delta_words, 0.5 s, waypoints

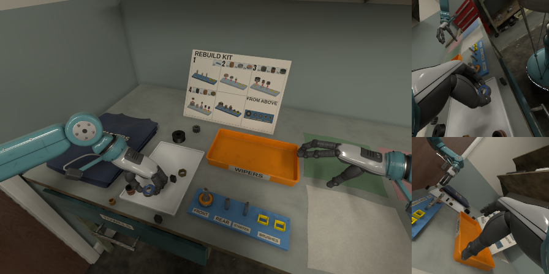R 295 407 336, -49 82 31, -69 -57 44, 96, tips 15 -12 123, 21 106 124, 4 106 125. L -157 457 306, -1 100 0, -100 -1 5, 28, tips 15 -25 124, 21 -67 125, 4 -67 125. Base. Head 20 41. Camera 546, 0 66 75, 100 0 0

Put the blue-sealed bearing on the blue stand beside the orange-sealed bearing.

R right 0t500500500 L right 155 up 23 near 7 ccw 33 close 14t500487497i500507498m500505498 B500500500
